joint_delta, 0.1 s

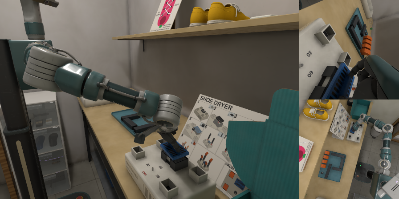R joints 69 89 -92 63 149 -68 -142, 434 -569 149, 49 -5 -87, 8 100 -1, 28, tips 15 17 124, 14 76 125, 7 45 63, -10 43 56, -22 42 50. Torso joints 750. Base. Camera 93 -1032 497, 45 84 -30, 88 -48 -1

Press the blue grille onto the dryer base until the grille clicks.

R502497502499483493493485t501522496i503479496m500500500r500500500l500500500 B500500500
